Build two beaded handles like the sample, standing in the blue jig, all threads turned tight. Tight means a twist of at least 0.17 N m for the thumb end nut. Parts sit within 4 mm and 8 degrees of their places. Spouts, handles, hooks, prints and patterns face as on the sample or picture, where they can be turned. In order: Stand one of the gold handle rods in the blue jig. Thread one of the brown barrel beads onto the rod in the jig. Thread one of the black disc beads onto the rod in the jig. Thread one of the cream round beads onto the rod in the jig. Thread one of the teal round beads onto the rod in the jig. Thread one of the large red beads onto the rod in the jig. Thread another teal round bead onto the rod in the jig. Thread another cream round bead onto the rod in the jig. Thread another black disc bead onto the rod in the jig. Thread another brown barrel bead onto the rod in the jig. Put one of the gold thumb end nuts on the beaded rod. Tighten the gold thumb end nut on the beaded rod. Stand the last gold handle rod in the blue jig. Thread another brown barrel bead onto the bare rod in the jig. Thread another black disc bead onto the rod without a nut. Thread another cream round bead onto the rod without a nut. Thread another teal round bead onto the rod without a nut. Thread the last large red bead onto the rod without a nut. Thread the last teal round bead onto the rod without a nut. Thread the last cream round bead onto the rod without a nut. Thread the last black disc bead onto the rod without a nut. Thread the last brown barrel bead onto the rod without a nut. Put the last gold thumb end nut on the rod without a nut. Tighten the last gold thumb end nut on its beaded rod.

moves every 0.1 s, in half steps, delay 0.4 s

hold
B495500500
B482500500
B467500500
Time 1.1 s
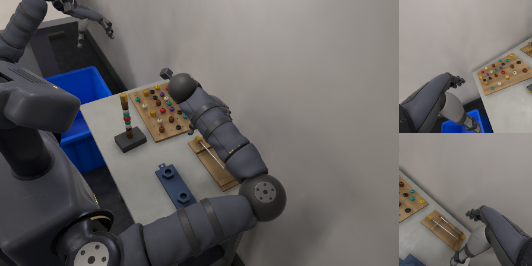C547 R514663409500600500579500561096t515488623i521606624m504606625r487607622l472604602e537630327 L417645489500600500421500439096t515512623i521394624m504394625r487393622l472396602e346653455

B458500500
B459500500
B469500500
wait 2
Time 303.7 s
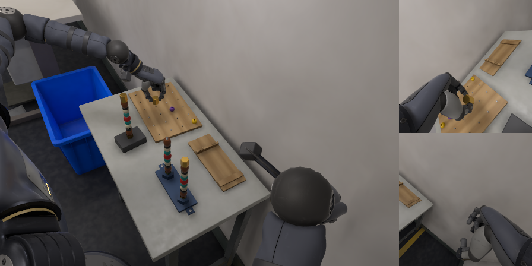C547 R552627316500600500579500561021t516522606i517573607m506544574r490540566l478539559e506607230 L471681457503600499404503473008t515470624i516439625m506456563r490458556l479459551e368615457

L519466411499464502500e584480496
L521468402499464504500e600472490
L520470399499464504500e612472481
L520470399499464504500e620476470
L521468402499464504500e618474462
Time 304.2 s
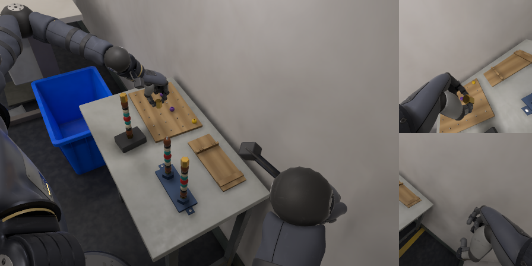C547 R552627316500600500579500561021t516522606i517573607m506544574r490540566l478539559e506607230 L475671438504600499418503443008t515470624i515439625m506455563r490457556l478458551e382612457

L519470405499466504500
L513482423500472503500
L509502453500484503500
L504512481499492502500
L501510496
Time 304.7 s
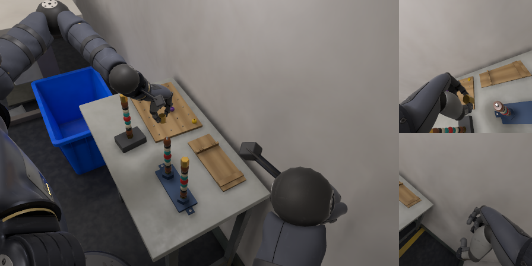C547 R552627316500600500579500561021t516522606i517573607m506544574r490540566l478539559e506607230 L480664414502600500439501421008t515470624i515439625m506455563r490457556l478458551e407606451

hold
hold
hold
hold
hold
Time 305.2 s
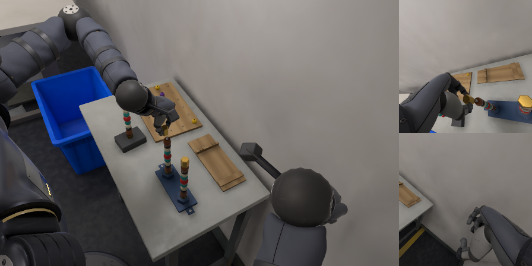C547 R552627316500600500579500561021t516522606i517573607m506544574r490540566l478539559e506607230 L482663403500600500451500413008t515470624i515439625m506455563r490457556l478458551e421606444

hold
hold
L502500497
L507502493499500502500
L510504493
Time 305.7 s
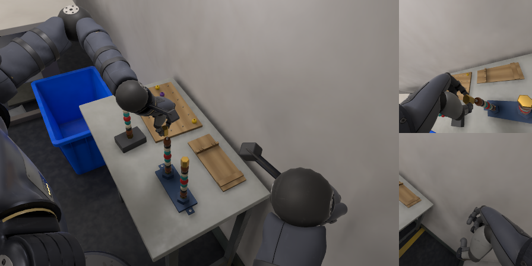C547 R552627316500600500579500561021t516522606i517573607m506544574r490540566l478539559e506607230 L482663403500600500451500413008t515470624i515439625m506455563r490457556l478458551e421606444

L509504494499500502500
L503506495
L500508497
L499510502
L499512502
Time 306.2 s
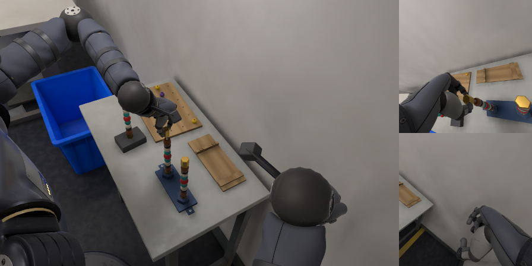C547 R552627316500600500579500561021t516522606i517573607m506544574r490540566l478539559e506607230 L484664402499600499451499413008t515470624i515439625m506455563r490457556l478458551e423606443

L500510500
L500506500
hold
hold
hold
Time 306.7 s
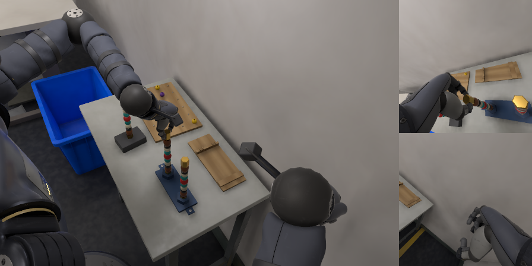C547 R552627316500600500579500561021t516522606i517573607m506544574r490540566l478539559e506607230 L484666401499600499451498413008t515470624i515439625m506455563r490457556l478458551e423608443

L500502500
L500502500500504500500t501489497
L500502500498532499500i502509498e475494514
L499502502498562499500
L497502500498586499500i501510497
L497502500498602499500e410506544
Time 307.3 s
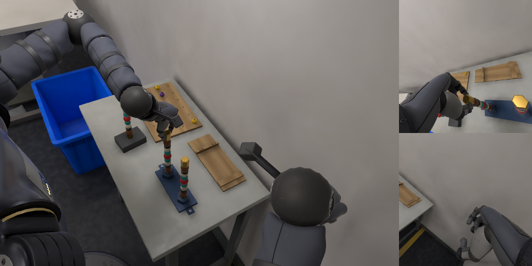C547 R552627316500600500579500561021t516522606i517573607m506544574r490540566l478539559e506607230 L484667401499600499450499414008t515470624i515439625m506455563r490457556l478458551e423608443

L499502502498606499500
L500502500498604499500e424500527
L500502500498594499500e448490514
L502502501498582499500
L502502501497576498500
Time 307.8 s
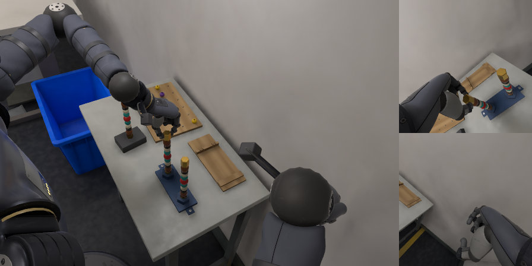C547 R551627316500600500579500561021t516522606i517573607m506544574r490540566l478539559e506607230 L484667401498600499403498474008t516469624i515438625m506455563r490457556l478458551e404608453

L502502501497576498500
L500502500498576499500e509544501
L500502500497578500500
L500502500497586500500
L501502498498594499500
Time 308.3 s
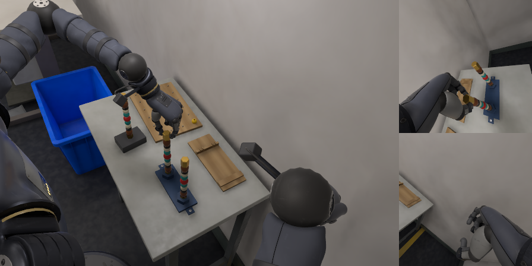C547 R552627316500600500579500561021t516522606i517573607m506544574r490540566l478539559e506607230 L484667401499600499413499550008t516469624i515439625m506455563r490457556l478458551e397609455

L500502497500602500500
L498502499500608500500
L500502500498610499500e595510452
L501502498499610502500
L498502499500610500500e588490442
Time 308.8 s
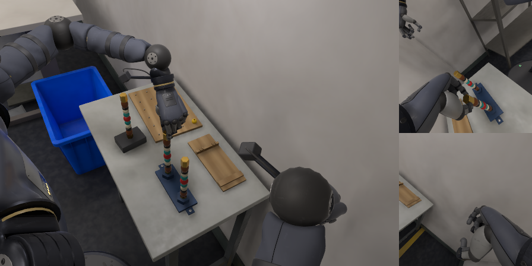C547 R552627316500600500579500561021t516522606i517573607m506544574r490540566l478539559e506607230 L484667401499600499477501597008t516469624i515438625m506455563r490457556l478458551e409620451

L498502499500608500500t499489497e578468442
L500502500500598500500e563454446
L500502500502582501500e545444454
L499502502503550500500
hold
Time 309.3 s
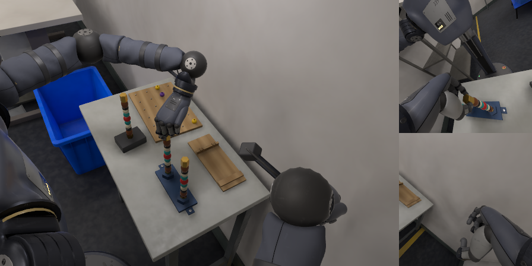C547 R552627316500600500579500561021t516522606i517573607m506544574r490540566l478539559e506607230 L484667401499600498563502578008t516469624i515438625m506455563r490457556l478458551e427621441

L499500502500504500500
hold
hold
L500502500t500492498i501509498
L500502500500492500500t500497499i501503499e499494502
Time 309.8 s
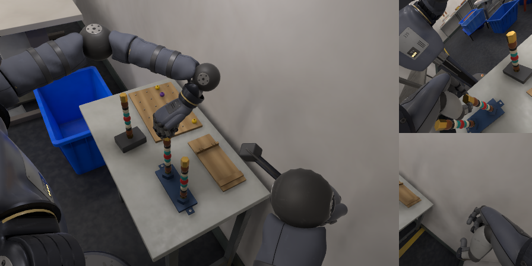C547 R552627316500600500579500561021t516522606i517573607m506544574r490540566l478539559e506607230 L484667401499600499592502539008t515469624i515438625m506455563r490457556l478458551e437612432

L499502502500466500500t500501500i500499500e484494516
L500502503502438501500t500502500i500498500
L500502503502414501500t501503500i500497500
L499500502502398501500t501504500i500496500e431502556
L499498502500390500500t501505500i500495500m500499503r500501502l500501501
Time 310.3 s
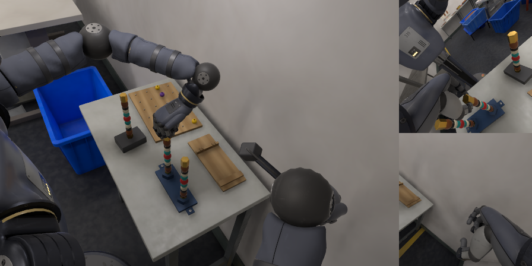C547 R552627316500600500579500561021t516522606i517573607m506544574r490540566l478539559e506607230 L484667401499600499588502548009t515470624i516437625m506455563r490457556l478458551e435611433

L500498500500388500500t500503500m500501506r500502506l501502505e411488557
L500500500500388500500m500500506r500502504l500501504
L499498502501390498500m500500506r500503504l501501506e411468539
L499498502501396498500r500502504
L500496500500402500500l501501504e439442513
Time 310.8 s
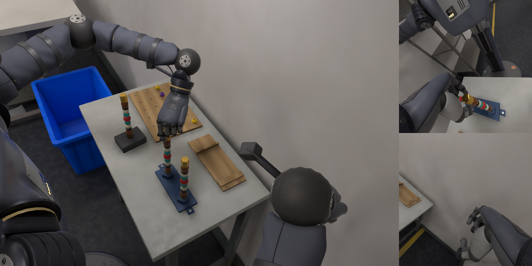C547 R552627316500600500579500561021t516522606i517573607m506544574r490540566l478539559e506607230 L485667401498600499525501597017t515475624i515432625m506454564r490458557l478459551e423612444

L500498497500414500500m500500502l500500502
L500498497501430498500r500500502e482418484
L500500500500440500500m500501501r500499501e498410472
L500498500500444500500m500501501r500499501
L500498500500448500500r500499501
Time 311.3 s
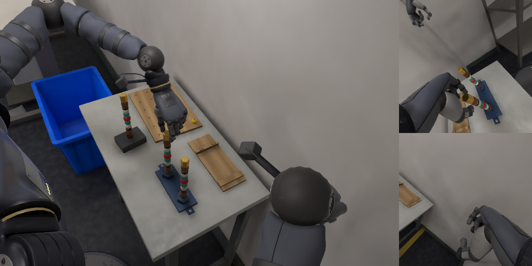C547 R552627316500600500579500561021t516522606i517573607m506544574r490540566l478539559e506607230 L484667401498600499429499571019t515476624i515430625m507455572r490461564l479461559e401598452

L498498499502452501500m500501501e519434457
L498500499500454503500e510480483
L500500500500454500500e503518510
L500500503500450500500e502538521
L500500503500432500500e516546519
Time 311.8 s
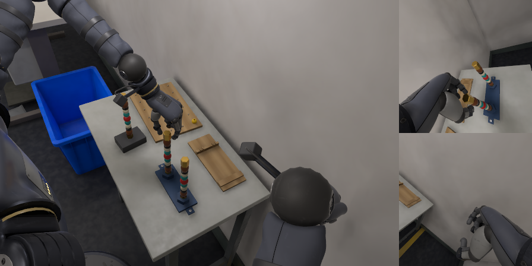C547 R552627316500600500579500561021t516522606i517573607m506544574r490540566l478539559e506607230 L484667401499600499404499528018t515476624i515430625m507456573r490460566l478461559e403576442

L502500501502408501500
L504498498502394501500
L502498497502390501500e586492448
L500500497502390501500
L498500499503390502500e585498436
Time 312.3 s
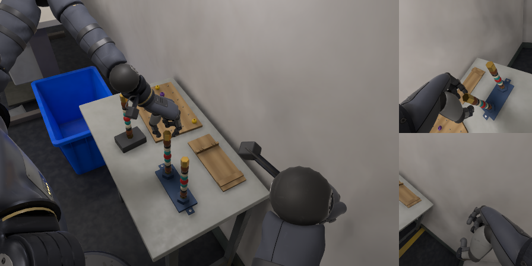C547 R551627316500600500579500561021t516522606i517573607m506544574r490540566l478539559e506607230 L484667402498600498405498470018t515476624i515430625m507457574r490460566l478461559e408583444

L497502500503400502500
L498500499502414501500
L500500497500446503500
hold
L499500502500496500500
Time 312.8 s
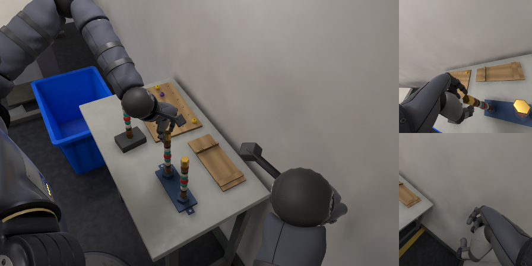C547 R552627316500600500579500561021t516522606i517573607m506544574r490540566l478539559e506607230 L484667401499600499473499404018t515476624i515430625m507457574r490460566l478461559e428583430

hold
hold
Lt500499500i500502500
L499500502500502500500t500496500i500505500
hold
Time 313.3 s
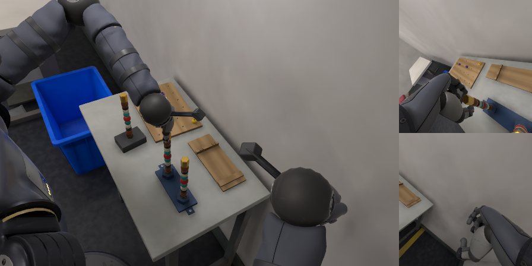C547 R552627316500600500579500561021t516522606i517573607m506544574r490540566l478539559e506607230 L484667401499600499497499400018t515476624i515430625m507457574r490460566l478461559e432585427

L497500500500508500500t500497500i500505500e496492499
L500500500500530500500t500497500i500505500e484488508
L500500500498554499500t500497500i500505500
L500500500497578500500t499497500i500506500
L499500502498594499500t499499500i500504499e435494550
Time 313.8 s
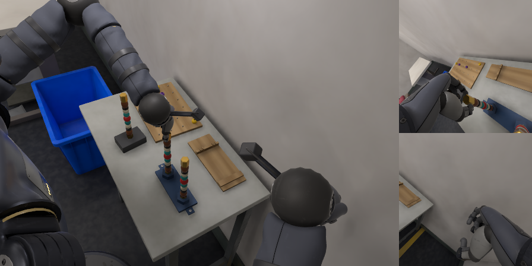C547 R552627316500600500579500561021t516522606i517573607m506544574r490540566l478539559e506607230 L484667401499600499496499400012t515473624i516435626m507457574r490460566l478461559e432584427

L499500502498600499500t500494498i501507497m500500498r500500498l501500499
L498500499498600499500t501489497i502511496m500500497r500500497l501500497e421506556
L500502500498600499500m500500497
L500500500498598499500t500489497i502511497m500500497r500500497l501500497e427512541
L497500500497586498500m500500497r500500497e441502524
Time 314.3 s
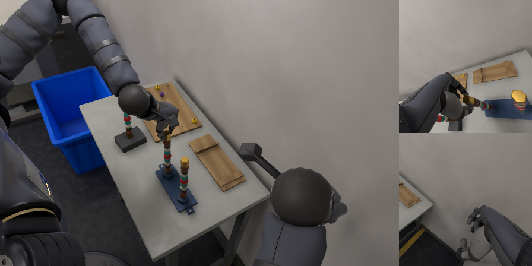C547 R552627316500600500579500561021t516522606i517573607m506544574r490540566l478539559e506607230 L484667401498600499429498429009t516472624i515439626m507456573r490460566l479461559e418582438

L498500499497572498500m500500497l500500498e464486506
L500500500498564499500m500500497r500500497l500500498
L502500501500560500500
L502500501498556499500m500500497r500499497l500499498e484544526
L502500501498554499500e481584540
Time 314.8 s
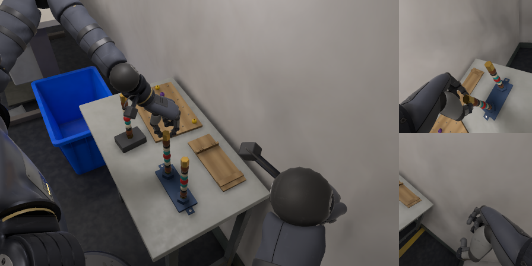C547 R552627316500600500579500561021t516522606i517573607m506544574r490540566l478539559e506607230 L484667401498600499400498504008t516471624i516439625m507456569r490460561l479461555e402583446

L499500502498558499500m500500497l500499498e488604538
L499500502498568499500m500499498r500499499
L499500502500576500500
L498502499501586498500
L500502497500596497500r499499499l500499499
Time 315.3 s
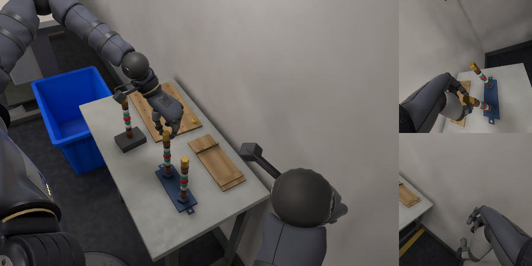C547 R552627316500600500579500561021t516522606i517573607m506544574r490540566l478539559e506607230 L484667401498600499416499554008t516471624i516439626m507456564r490459558l478459552e399596452

L501500498498600499500e572538475
L500500500498602499500
L498502499498602499500e587514457
L498502499500602500500
L498500499501602498500e580498446
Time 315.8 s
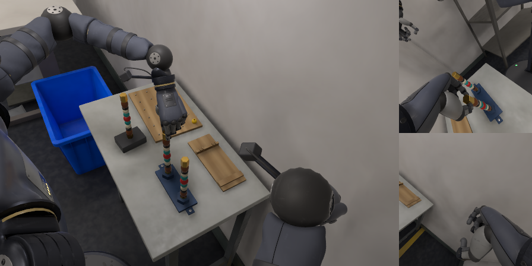C547 R552627316500600500579500561021t516522606i517573607m506544574r490540566l478539559e506607230 L484667401499600499481501598008t516471624i516439626m507455563r490458556l478458551e410612451

L500500500501602498500
L499500502501594498500
L499500502502582501500e547476455
L499500502502556501500e530466468
L499500502503524500500
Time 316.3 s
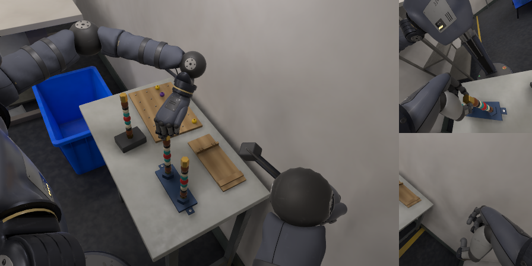C547 R552627316500600500579500561021t516522606i517573607m506544574r490540566l478539559e506608230 L484667401499600498569502573008t516470624i516439626m507455563r490458556l478458551e430615438

hold
hold
hold
hold
Lt501493498i501508497r500499500
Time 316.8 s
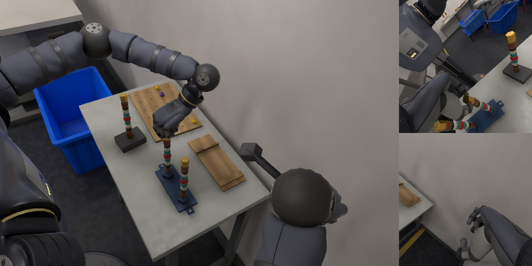C547 R552627316500600500579500561021t516522606i517573607m506544574r490540566l478539559e506607230 L484667401499600499592502538008t515470624i516439626m507455563r490458556l478458551e437611432

L500500500500494500500t500498499i500502499r500499500
L500500500500470500500t500501500i500499500r500501500
L500500500500442500500t500502500i500498500r500501500e473506527
L499500502500418500500t500503500i500497500
L499500502500404500500t501504500i500495500m500500501l500500501e442498550
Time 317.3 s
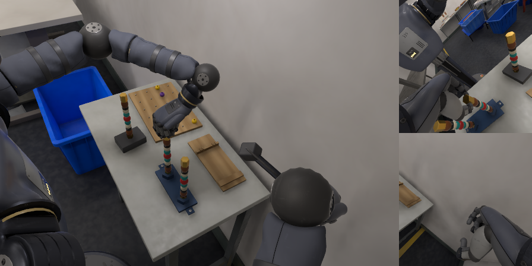C547 R552627316500600500579500561021t516522606i517573607m506544574r490540566l478539559e506607230 L484667401499600499592502539009t515471624i516439625m507455563r490457556l478458551e437611432

L499500502500398500500t500504500i499493500m500501505r500502503l500501501
L499498502502396501500t500502501m500500506r500501506l501502505e421488552
L500498500500396500500m499500506r500501505l501503505
L500500500500396500500m499500502l501501505e414480542
L497500500500396500500i500501500m500500502r500500502l500500504
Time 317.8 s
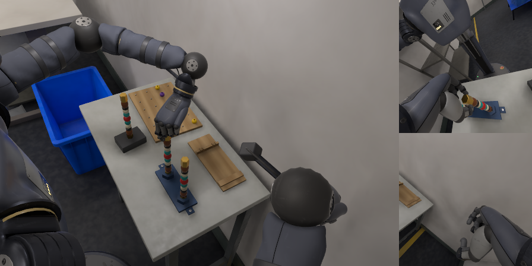C547 R552627316500600500579500561021t516522606i517573607m506544574r490540566l478539559e506607230 L484668401499600499549501587015t515475624i516434625m507455564r490458556l478458551e428611440

L500498500500398500500i500501500m500500502r500500502e430448519
L500498500501408498500r500500502
L500498500501418498500m500500502r500500502l501500501e470420491
L500498497500426500500m500500502r500500502e494400471
L500498497500438500500m500500502
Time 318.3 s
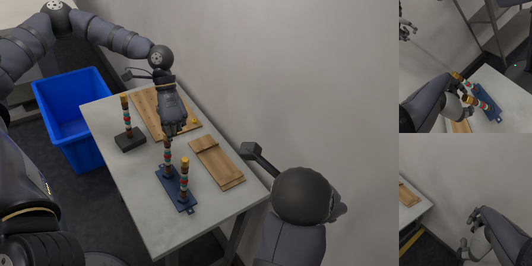C547 R552627316500600500579500561021t516522606i517573607m506544574r490540566l478539559e506607230 L484668401498600499456500590019t515476625i515430626m506456570r490460563l478461558e407607452

L501500498500450500500r500500501
L500500500499454502500m500500501e517434458
L499500502499454502500e511474481
L498500499502444501500e504524512
L500500500502430501500e505558531
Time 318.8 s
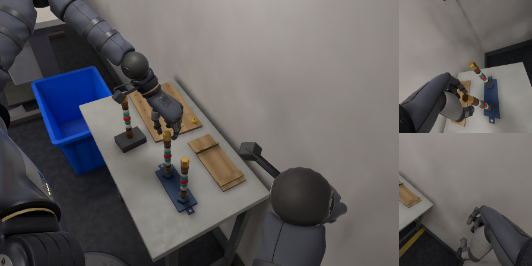C547 R552627316500600500579500561021t516522606i517573607m506544574r490540566l478539559e506607230 L484668401499600499408499538018t515476625i515430626m506456573r490460566l479461559e402580445

L502498504501420498500e521564522
L503498502501410498500
L503500500502400501500
L502500497502396501500e586492451
L500500497502396501500
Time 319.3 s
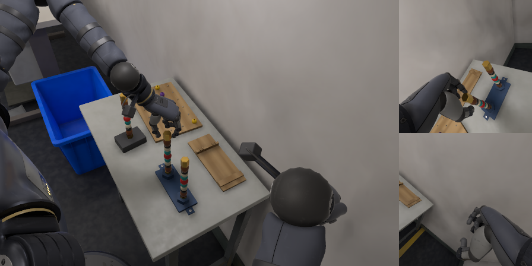C547 R552627316500600500579500561021t516522606i517573607m506544574r490540566l478539559e506607230 L484668401498600499402498482018t515476625i515430626m506456574r490460566l479461559e405585446

L500500500502396501500e582498440
L499502502500398503500
L498502499502410504500e558508453
L498500499500428503500
L498500499502460501500
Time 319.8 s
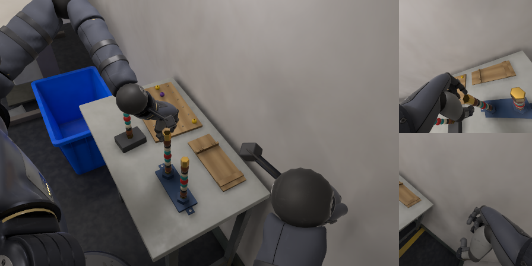C547 R552627316500600500579500561021t516522606i517573607m506544574r490540566l478539559e506607230 L484667401500600499457499410018t515476625i515430626m506456574r490460566l479461559e425586435

L498500499
hold
hold
Lt500494500i500506500
L501500498
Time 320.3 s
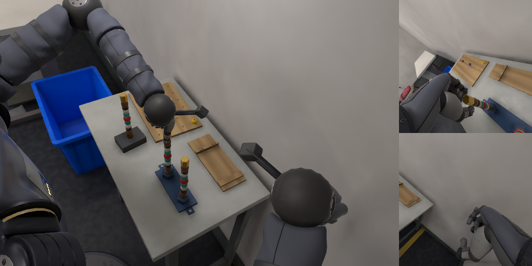C547 R552627316500600500579500561021t516522606i517573607m506544574r490540566l478539559e506607230 L484667401499600499508499400018t515476625i515430626m506456574r490460566l479461559e434588428

Lt500494500i500506500
L500500500500506500500t500495500i501506500
L500500500498530499500t500495500i501506500
L499500502498558499500t500497499i500503499
L499500502498580499500t500493498i501507498m500500499r500500499l500500499e452484537
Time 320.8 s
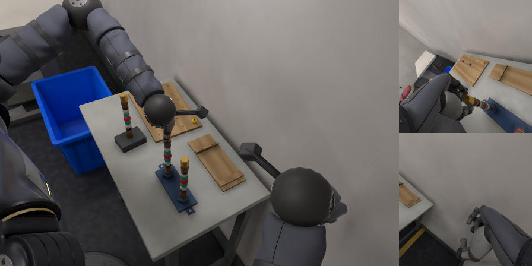C547 R552627316500600500579500561021t516522606i517573607m506544574r490540566l478539559e506607230 L484667401499600499507499400010t515471625i515435626m506456574r490460566l479461559e434588427

L499502502498596499500t500489496i501511496m500500497r500500497l500500497
L500500500498602499500t500488496i502512496e426494553
L498500499498602499500t500487496i502513496m500500497r500500497l501500497
L498500499498604499500m500500497r500500497l501499498e416510553
L500500500498602499500m500500497l501499498
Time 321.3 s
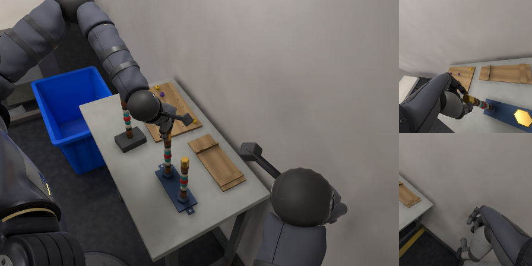C547 R552627316500600500579500561021t516522606i517573607m506544574r490540566l478539559e506607230 L484668401499600499452498412007t516469625i515438626m506456573r490460565l479461558e424586435

L500500500498592499500m500500497r500500497l500500498
L499500502498580499500e452492515
L499500502498572499500m500500497r500499497l500500498
L500500500498564499500
L503500500498560499500m500500497r500499498l500499498e489522512
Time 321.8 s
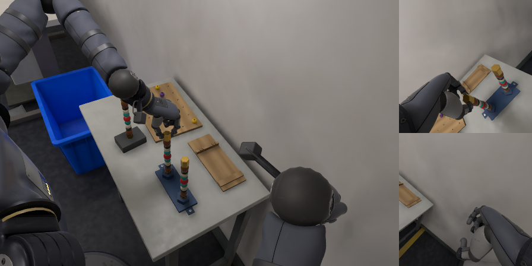C547 R552627316500600500579500561021t516522606i517573607m506544574r490540566l478539559e506607230 L484668401498600499402498478007t516469624i515438625m507456569r490460561l479460555e407587446

L502500501498558499500e487560525
L502500501498562499500e490594532
L499500502498568499500m500499498r500499499l500499499e501612526
L497500500498574499500e515610513
L497500500500586500500
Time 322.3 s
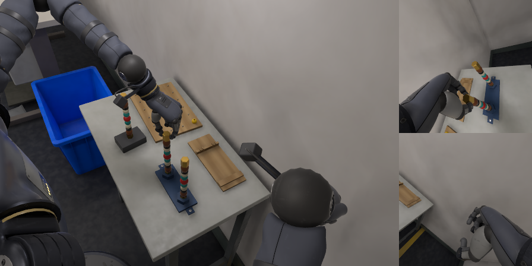C547 R552627316500600500579500561021t516522606i517573607m506544574r490540566l478539559e506607230 L484668401499600499410499544007t516469624i515438625m507456564r490459557l478459552e399592451

L501500498500598500500r499499499
L501500498498602499500
L501500498498604499500
L498500499500604497500e589510455
L498500499500604497500e584488452
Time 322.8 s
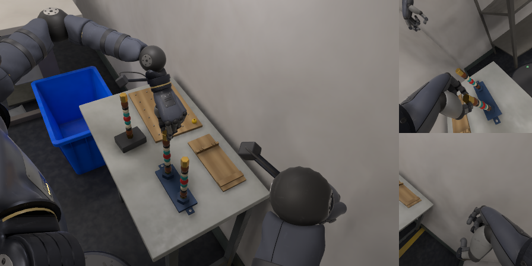C547 R552627316500600500579500561021t516522606i517573607m506544574r490540566l478539559e506607230 L484668401498600499464500593008t516469624i515438625m507455562r490458556l478458551e406615453

L498500499500604500500
L498500499501604498500e574490445
L500500500501594498500e558478450
L499500502503580500500e546460456
L498500503502550501500
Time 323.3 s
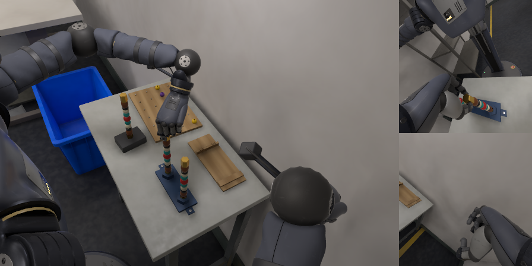C547 R552627316500600500579500561021t516522606i517573607m506544574r490540566l478539559e506607230 L484668401499600498555502583007t515469624i515438626m507455562r490458555l478458551e427618441

L499500502500520500500e511484488
hold
hold
hold
hold
